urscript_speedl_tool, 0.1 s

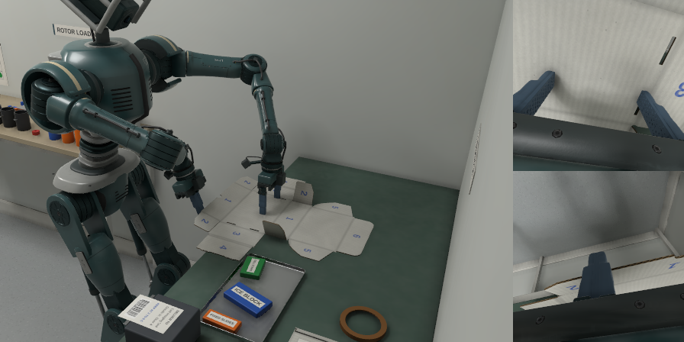R -156 780 1313, 35 93 -11, 41 -5 91, 0. L 66 777 1371, 1 100 0, 42 0 91, 109. Base. Camera 1592, 1 44 90, 100 -3 0

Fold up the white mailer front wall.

speedl(in_tool([-0.168, 0.005, -0.082, 0.00, 0.00, 0.00]), a=5) # right
rq_move(255) # right
speedl(in_tool([0.000, 0.000, 0.000, 0.00, 0.00, 0.00]), a=5) # left
rq_move(1) # left
set_base([0.000, 0.000, 0.00])
